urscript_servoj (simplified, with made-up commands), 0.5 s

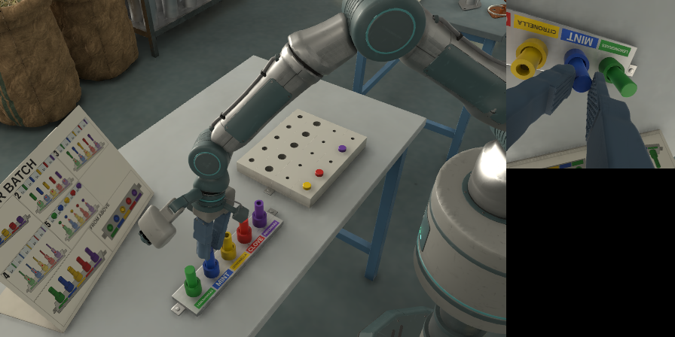R joints -27 47 91 16 34 29, 590 323 97, 6 21 -98, 25 94 22, 19. Torso joints 269. Base. Camera 220 849 929, 31 -66 -68, -92 -40 -4
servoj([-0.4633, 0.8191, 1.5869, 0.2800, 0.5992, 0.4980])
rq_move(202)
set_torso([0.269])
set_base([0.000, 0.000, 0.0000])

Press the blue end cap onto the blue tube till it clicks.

servoj([-0.4645, 0.8235, 1.5861, 0.2799, 0.5967, 0.4988])
rq_move(159)
set_base([0.000, 0.000, 0.0001])
